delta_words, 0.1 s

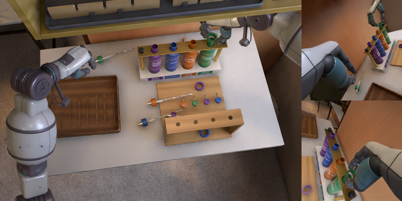R 228 950 594, -2 100 3, -81 -4 58, 30, tips 22 31 153, 30 81 155, 6 82 154. L -216 926 456, 17 95 26, -54 31 -78, 0, tips 18 -42 150, 29 -66 156, 9 -56 78. Base. Camera 1195, 0 94 34, 100 0 0

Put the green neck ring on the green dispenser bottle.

R down 7 near 1 tipaway 2 close 15t502511498i500492498m500498499 L right 0t503481494i501522490m500500505 B500500500
